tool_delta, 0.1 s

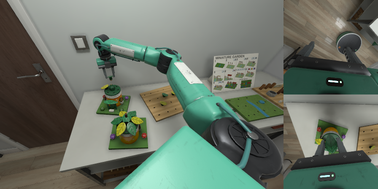R -214 381 607, 0 100 0, 92 0 39, 40. L -583 283 -152, 0 100 0, 79 0 61, 110. Base. Head -38 42. Camera 596, 0 67 74, 100 0 0

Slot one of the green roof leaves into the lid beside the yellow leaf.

R504489528500501497490 L500500500
